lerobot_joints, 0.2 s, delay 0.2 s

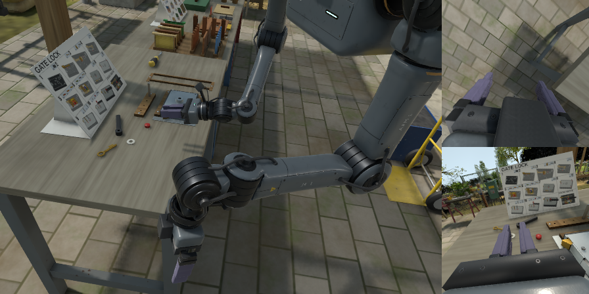R joints -17 26 -49 86 73 -4 -145, 357 -324 139, 89 -41 -18, -42 -91 0, 20. L joints -5 0 1 106 2 -92 -3, 440 253 179, 18 0 -98, 0 -100 0, 94. Torso joints 699. Base. Camera 507 590 761, -29 -71 -64, -95 30 10
{"right_j1.pos": -17.3, "right_j2.pos": 26.3, "right_j3.pos": -48.9, "right_j4.pos": 85.7, "right_j5.pos": 72.9, "right_j6.pos": -4.5, "right_j7.pos": -144.7, "right_grip.pos": 21, "left_j1.pos": -4.6, "left_j2.pos": -0.3, "left_j3.pos": 0.8, "left_j4.pos": 106.3, "left_j5.pos": 2.3, "left_j6.pos": -91.5, "left_j7.pos": -3.0, "left_grip.pos": 100, "t1.pos": 699.5, "forward.pos": 0.0, "left.pos": 0.0, "turn_left.pos": 0.0}

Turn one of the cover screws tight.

{"right_j1.pos": -18.7, "right_j2.pos": 29.7, "right_j3.pos": -48.2, "right_j4.pos": 90.5, "right_j5.pos": 70.1, "right_j6.pos": -10.2, "right_j7.pos": -146.7, "right_grip.pos": 21, "left_j1.pos": -4.7, "left_j2.pos": -0.3, "left_j3.pos": 0.6, "left_j4.pos": 106.3, "left_j5.pos": 2.3, "left_j6.pos": -91.5, "left_j7.pos": -2.9, "left_grip.pos": 100, "t1.pos": 699.5, "forward.pos": 0.1, "left.pos": 0.2, "turn_left.pos": 0.0}
